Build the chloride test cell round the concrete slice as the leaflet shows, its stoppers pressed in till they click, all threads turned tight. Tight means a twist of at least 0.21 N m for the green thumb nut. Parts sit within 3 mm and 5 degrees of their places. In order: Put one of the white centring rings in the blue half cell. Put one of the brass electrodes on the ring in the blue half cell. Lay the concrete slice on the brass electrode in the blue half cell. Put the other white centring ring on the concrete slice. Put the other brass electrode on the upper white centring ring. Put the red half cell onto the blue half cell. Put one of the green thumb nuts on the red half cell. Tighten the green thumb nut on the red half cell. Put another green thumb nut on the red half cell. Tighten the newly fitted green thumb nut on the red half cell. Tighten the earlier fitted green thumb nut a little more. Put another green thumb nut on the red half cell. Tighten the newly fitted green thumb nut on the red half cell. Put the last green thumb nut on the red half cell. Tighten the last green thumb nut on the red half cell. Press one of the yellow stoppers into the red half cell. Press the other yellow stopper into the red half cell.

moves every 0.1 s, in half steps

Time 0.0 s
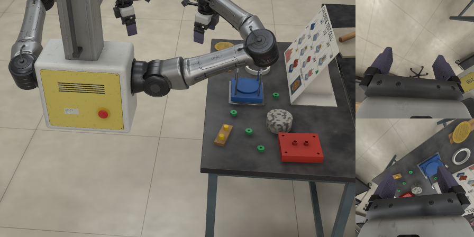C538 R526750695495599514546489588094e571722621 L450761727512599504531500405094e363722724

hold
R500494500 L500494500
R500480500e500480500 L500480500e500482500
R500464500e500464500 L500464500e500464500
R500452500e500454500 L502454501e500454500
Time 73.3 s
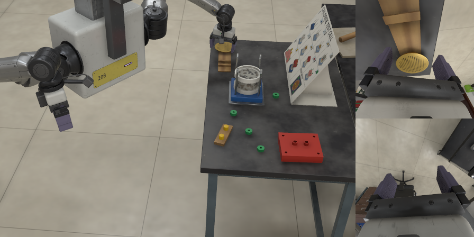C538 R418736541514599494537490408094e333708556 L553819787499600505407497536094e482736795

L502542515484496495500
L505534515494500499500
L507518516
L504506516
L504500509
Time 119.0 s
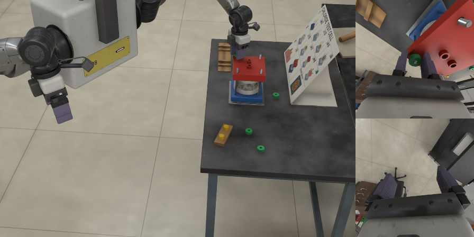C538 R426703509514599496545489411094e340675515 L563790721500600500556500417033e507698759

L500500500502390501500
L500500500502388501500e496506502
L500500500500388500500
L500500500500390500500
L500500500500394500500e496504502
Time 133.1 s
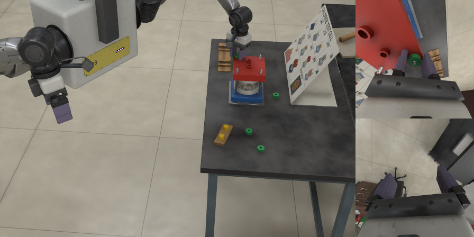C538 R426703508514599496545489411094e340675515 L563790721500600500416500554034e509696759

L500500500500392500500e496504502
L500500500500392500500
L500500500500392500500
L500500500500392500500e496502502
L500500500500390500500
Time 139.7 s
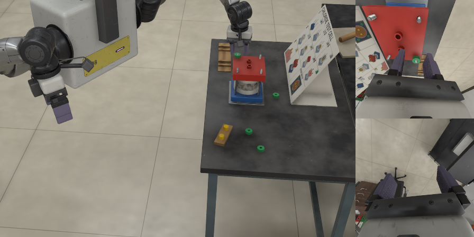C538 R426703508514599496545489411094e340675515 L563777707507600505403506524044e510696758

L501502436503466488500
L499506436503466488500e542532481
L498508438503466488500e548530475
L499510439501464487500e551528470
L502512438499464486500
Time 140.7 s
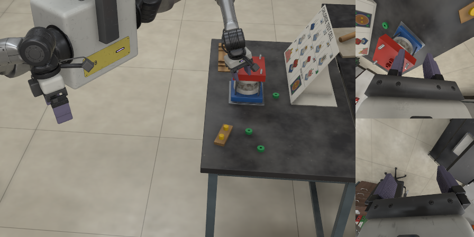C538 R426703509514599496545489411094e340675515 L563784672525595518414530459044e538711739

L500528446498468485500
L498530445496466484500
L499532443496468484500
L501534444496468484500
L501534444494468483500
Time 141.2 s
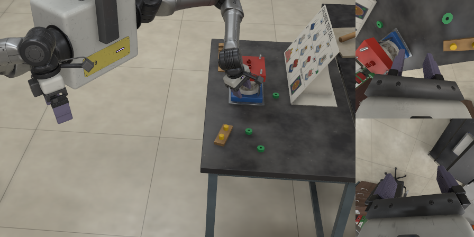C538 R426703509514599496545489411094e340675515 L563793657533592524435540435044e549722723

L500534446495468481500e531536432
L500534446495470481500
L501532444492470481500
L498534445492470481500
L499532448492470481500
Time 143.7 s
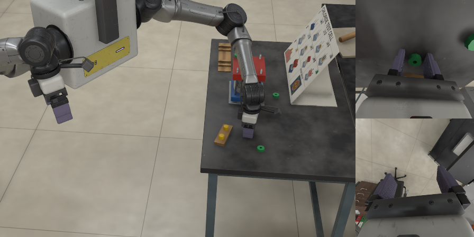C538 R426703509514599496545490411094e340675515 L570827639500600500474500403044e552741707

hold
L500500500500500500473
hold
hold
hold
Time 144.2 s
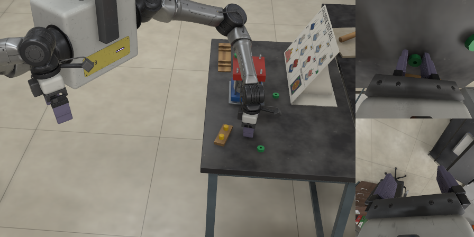C538 R426703509514599496545490411094e340675515 L570827639500600500474500403032e552741707

hold
hold
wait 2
L500488500
L499472502e506480506
L503452507500496500500
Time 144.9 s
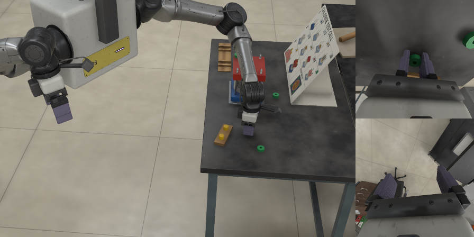C538 R426703508514599496545490411094e340675515 L570825639500600500474500404025e552739708

L507434516500490500500
L509426531502482501500
L513424548502474501500
L515426556499468502500
L516428559499466502500
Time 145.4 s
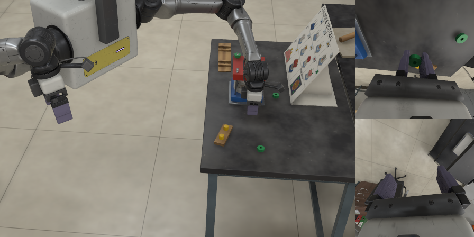C538 R426703508514599496545489411094e340675515 L573805648500600500493500400025e550727720

L518430560500464500500
L520432561500464500500
L518436562500464500500
L519444565502466501500
L519452570502466501500
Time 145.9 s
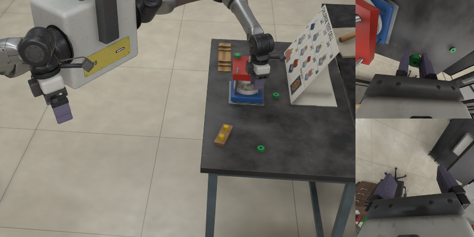C538 R426703509514599496545490411094e340675515 L577789664500600500523500403025e542715734

L521458573500464500500
L524468577500464500500
L523482579500466500500
L521498571500472500500
L515512556500478500500
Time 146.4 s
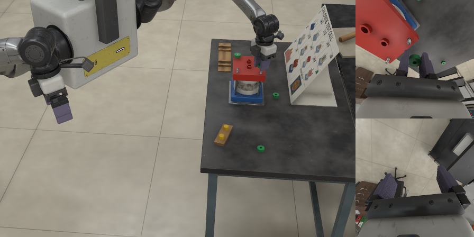C538 R426703509514599496545490411094e340675515 L584781686500600500555500416025e533707744

L510520534500486500500
L505522515
L502516504
L500506500
hold
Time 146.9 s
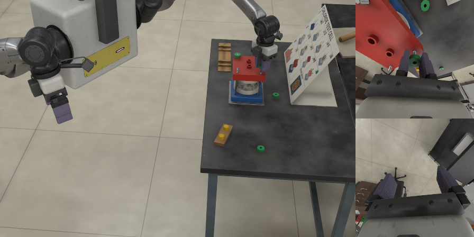C538 R426703508514599496545489411094e340675515 L585785690500600500560500420025e533706744

hold
L498504499
L498510499
L498512499
L500510500
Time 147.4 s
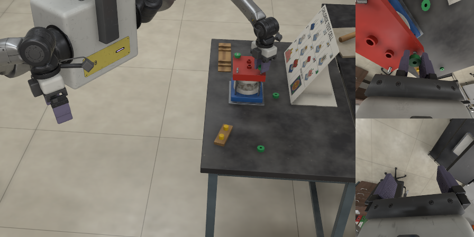C538 R426703509514599496545490411094e340675515 L585787690500600500560500420025e533707744

hold
hold
hold
L501506498
L500512500
L500514500
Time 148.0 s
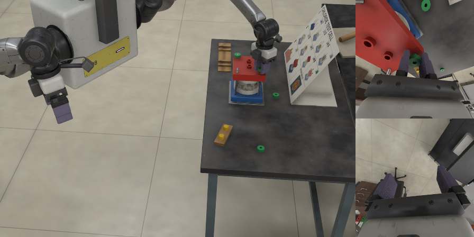C538 R426703509514599496545489411094e340675515 L585788690500600500560500420025e534707743

L500512500500506500500
L500508500500538500500
L500502500500574500500
L500502500500598500500
L500502500500608500500
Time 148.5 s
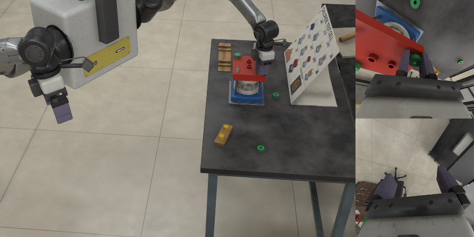C538 R426703508514599496545489411094e340675515 L585790690500600500517500401025e534708743

L500502500500610500500
L500502500500612500500
L499502502500612500500
L499502502500612500500
L501502503500612500500
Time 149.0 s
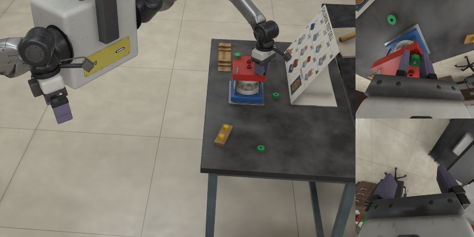C538 R426703508514599496545489411094e340675515 L585790690500600500424500435025e534708743

L501502503500612500500
L501502503500612500500
L501502503500612500500
L501502503500610500500
L501502503500610500500
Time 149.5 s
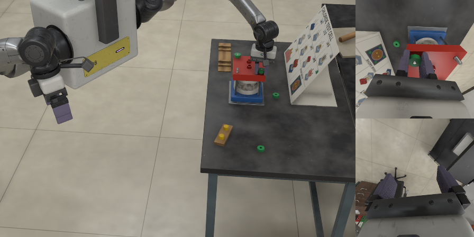C538 R426703508514599496545489411094e340675515 L585790690500600500406500534025e534707743

L501502503498612499500
L502504501498612499500
L503504502500610500500
L503504502500610500500
L503504502498612499500
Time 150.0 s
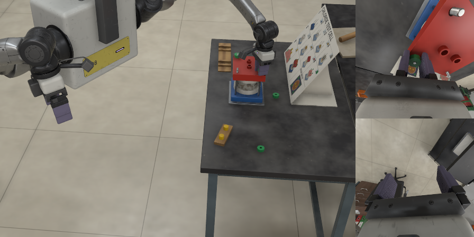C538 R426703509514599496545490411094e340675515 L585790690500600500481500598025e534707743

L503504502498610499500
Re500498500 L502504501500604500500e499508502
L502504501500590500500
L503502499500560500500
hold
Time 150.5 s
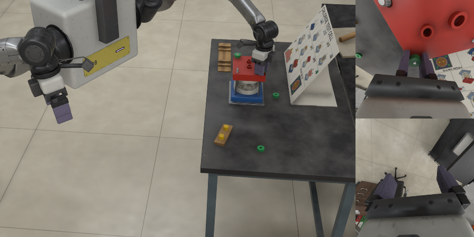C538 R426703509514599496545490411094e340675515 L585790690500600500560500580025e534708743

hold
hold
L503502499500500500510
L503502499500500500508
hold
hold
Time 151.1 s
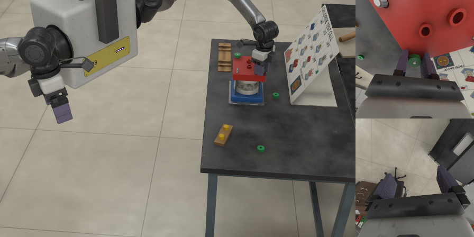C538 R426703509514599496545489411094e340675515 L585790690500600500562499578035e534708743

hold
hold
L500500500500480500500
L500500500500446500500
L500500500500416500500
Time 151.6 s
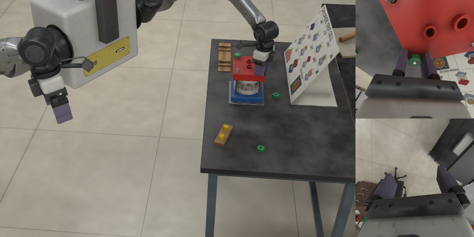C538 R426703509514599496545489411094e340675515 L585790690500600500546500589033e534708743

L499500502500398500500
L500500500500392500500
L500500500498390499500
L500500500500390500500
L500500500500388500500
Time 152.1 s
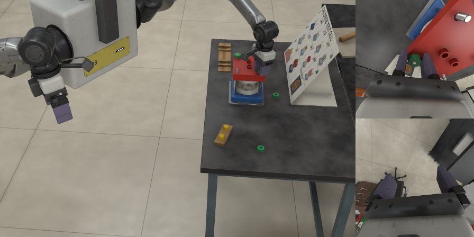C538 R426703509514599496545490411094e340675515 L585790690500600500451500587033e534708743

L500500500500388500500
L500500500500390500500
L500500500500390500500
L500500500500388500500
L500500500500388500500
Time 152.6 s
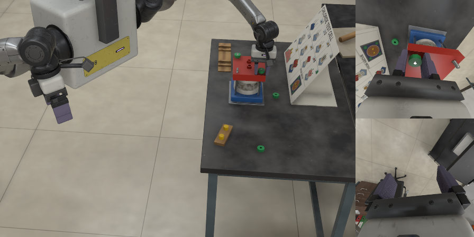C538 R426703509514599496545489411094e340675515 L585790690500600500400500501033e534708743

L500500500500388500500
L500500500500388500500
L500500500500390500500
L500500500500390500500
L500500500500390500500
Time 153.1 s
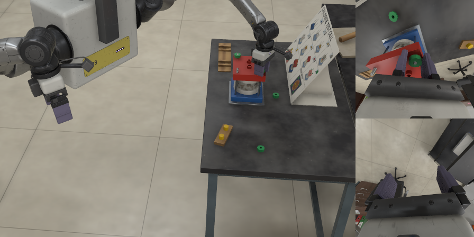C538 R426703509514599496545489411094e340675515 L585790690500600500449500414033e534707743

L500500500500390500500
L500500500500388500500
L500500500500388500500
L500500500502388501500
L500500500502390501500
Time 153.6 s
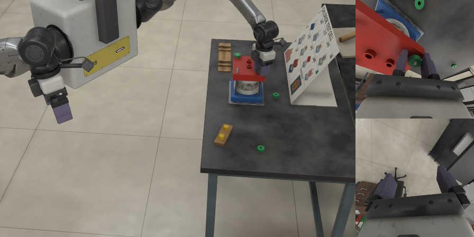C538 R426703509514599496545490411094e340675515 L585790690500600500549500413033e534707743

Re500500500 L500500500500390500500e499508502
L500500500500388500500
L501500498500386500500
L500502500500394500500
L500500500500404500500
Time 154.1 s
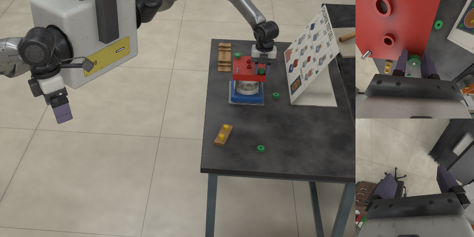C538 R426703508514599496545489411094e340675515 L585790690500600500600500496033e534708743

L500500500500430500500
L500500500500468500500
L500500500500492500500
hold
L500500500500500500483
hold
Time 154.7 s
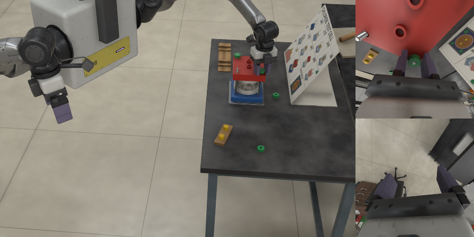C538 R426703509514599496545489411094e340675515 L585790690500600500596500528033e534708743

hold
hold
hold
L502500501
L502500501500520500500
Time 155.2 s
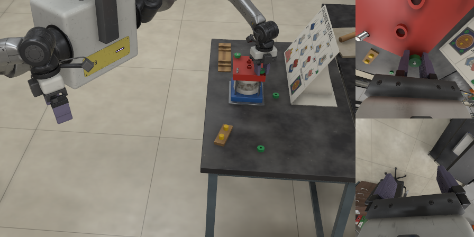C538 R426703508514599496545489411094e340675515 L585790690500600500596500526026e534708743

L502500501500554500500
L502500501500584500500
L502500501500602500500
L502500501500610500500
L502500501500612500500
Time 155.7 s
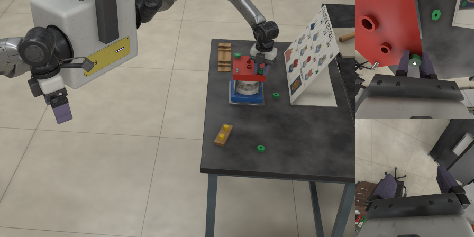C538 R426703508514599496545490411094e340675515 L585790690500600500583500444026e534708743

L502500501500612500500
L502500501500610500500
L502500501500610500500
L502500501498612499500
L502500501498612499500
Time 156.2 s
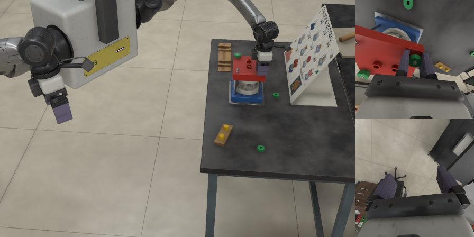C538 R426703508514599496545489411094e340675515 L585790690500600500505500400026e534708743

L502500501500612500500
L500500500500612500500
L500500500500612500500
L501500503500610500500
L501500503500610500500
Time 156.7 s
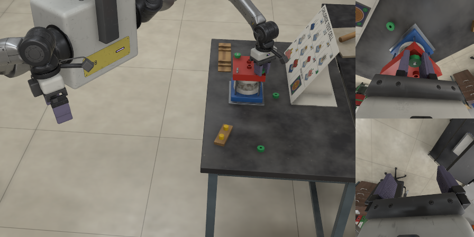C538 R426703508514599496545489411094e340675515 L585791690500600500411500455025e534708743

L501500503500612500500
L501500503500612500500
L502500501500610500500
L502500501500610500500
L502500501500612500500
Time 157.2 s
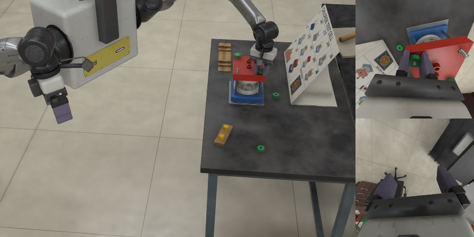C538 R426703508514599496545489411094e340675515 L585791690500600500416500554025e534707742

L502500501500612500500
Re500500500 L502500501500612500500e496506502
L502500501500612500500
L502500501500612500500
L502500501500610500500
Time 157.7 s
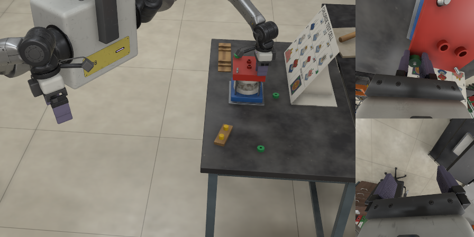C538 R426703509514599496545490411094e340675516 L585791690500600500505500600025e534708743

L502500501500606500500
L502500501500596500500
L502500501500570500500
L502500501500534500500
hold
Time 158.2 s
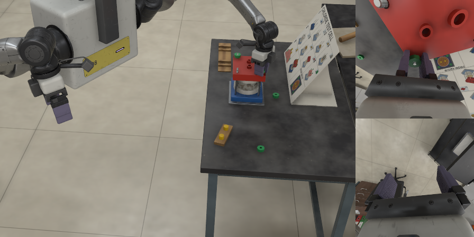C538 R426703508514599496545489411094e340675516 L585791690500600500562500579025e534708743

hold
L502500501500498500510
L502500501500498500508
hold
hold
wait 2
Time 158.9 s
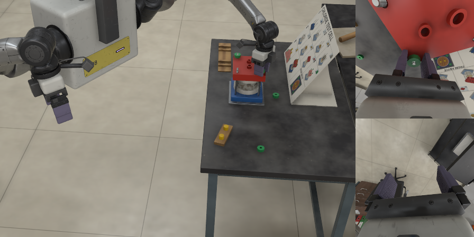C538 R426703509514599496545489411094e340675516 L585791690500600500562500579033e534708743

L499500497500494500500
L501500498500464500500
L500500500500430500500
L500500500500406500500
L500500500500394500500
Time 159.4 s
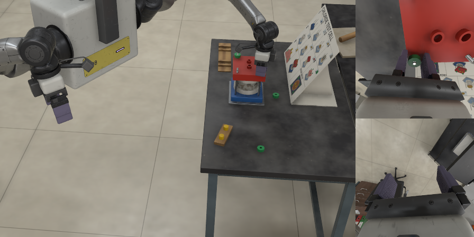C538 R426703509514599496545490411094e340675516 L585791690500600500520500598033e534708743

L500500500500390500500
L500500500500390500500
L500500500500390500500
L500500500500390500500
L500500500500388500500
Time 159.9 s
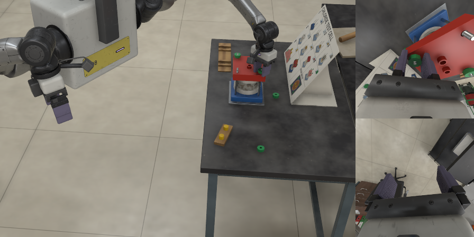C538 R426703509514599496545489411094e340675516 L585791690500600500426500568033e534708743

L500500500500388500500
L500500500500388500500
L500500500500390500500
L500500500500390500500
L500500500500390500500
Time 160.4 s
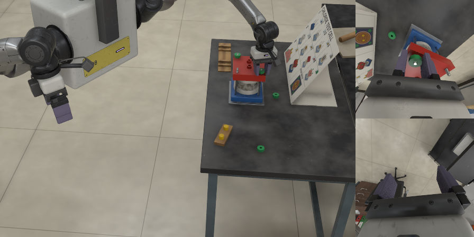C538 R426703509514599496545489411094e340675516 L585791690500600500405500470033e534708742

L500500500500388500500
L500500500500388500500
L500500500500388500500
L500500500500390500500
L500500500500390500500
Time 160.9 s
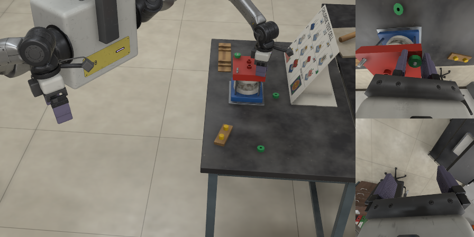C538 R426703509514599496545489411094e340675516 L585791690500600500478500402033e534707742

L500500500500388500500
Re500500500 L499500502500388500500e496506502
L500500500500390500500
L501500498500388500500
L498502499502388501500
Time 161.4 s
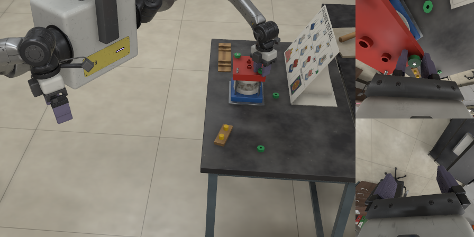C538 R426703509514599496545490411094e340675516 L585791690500600500573500432033e534708743

L500500500500388500500
L500500500500390500500
L500500500500398500500
L500500500500414500500
L500500500500450500500
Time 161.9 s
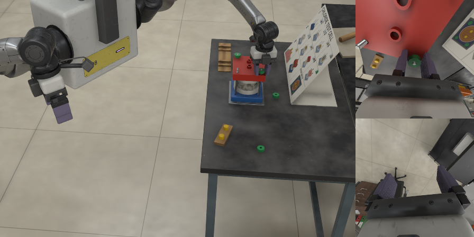C538 R426703509514599496545489411094e340675516 L585791690500600500598500520033e534708743

hold
L500500500500498500500
L500500500500500500483
hold
hold
hold
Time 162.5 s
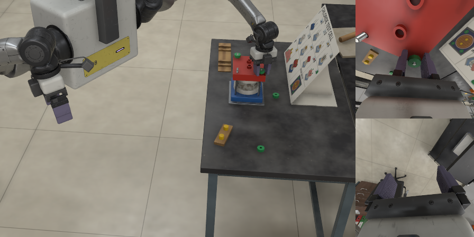C538 R426703509514599496545489411094e340675516 L585791690500600500596500528029e534708743

hold
hold
L502498501500506500500
L502500501500536500500
L502500501500570500500
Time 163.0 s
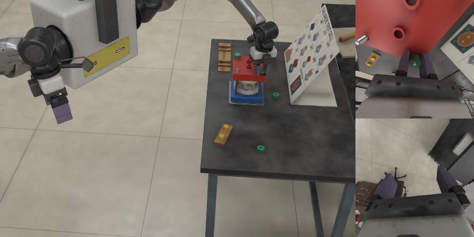C538 R426703508514599496545490411094e340675516 L585791690500600500599500517026e534708743

L502500501500594500500
L502500501500606500500
L502500501500610500500
L502500501500610500500
L502500501500610500500
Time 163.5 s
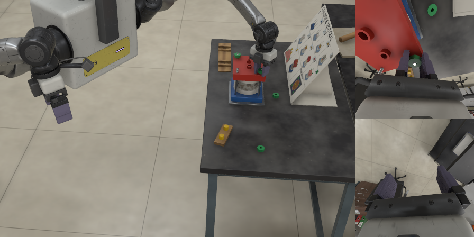C538 R426703508514599496545489411094e340675516 L585791690500600500570500429026e534708743

L502500501500612500500
L502500501500612500500
L502500501500612500500
L502500501500612500500
L502500501500610500500
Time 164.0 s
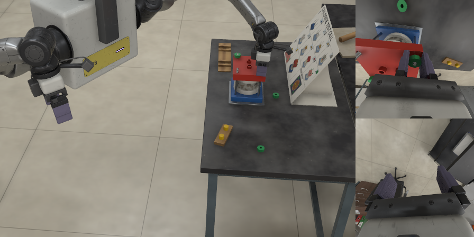C538 R426703508514599496545489411094e340675516 L585791690500600500473500404026e534708742

L502500501500610500500
L502500501500612500500
L502500501500612500500
L502500501500612500500
L502500501500612500500
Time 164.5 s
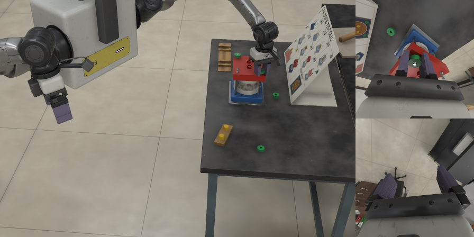C538 R426703508514599496545490411094e340675516 L585791690500600500403500474026e535708742

L502500501500612500500
L502500501500610500500
Re500498500 L502500501500610500500e498506503
L502500501500612500500
L502500501500618500500
